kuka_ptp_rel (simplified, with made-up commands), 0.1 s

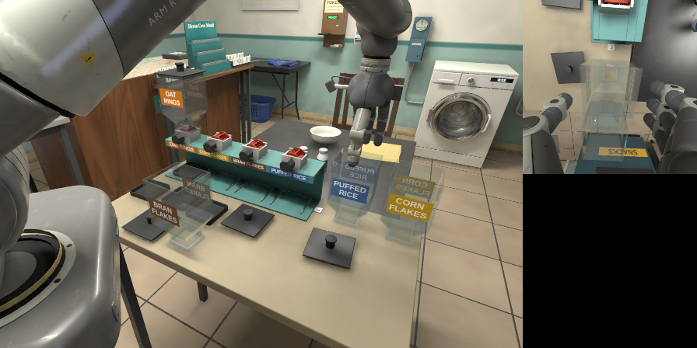R joints -11 48 13 66 -33 80 -38, 716 207 226, 0 0 -100, 79 61 0, 121, tips 0 -73 176, 30 71 178, 0 71 178, -30 71 178. Torso joints 756. Base. Camera 224 -300 512, 35 80 -48, 91 -40 0

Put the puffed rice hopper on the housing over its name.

PTP_REL {A1 0.04, A2 0.32, A3 0.01, A4 0.43, A5 0.22, A6 -0.92, A7 0.41}
GRIP(121.5)
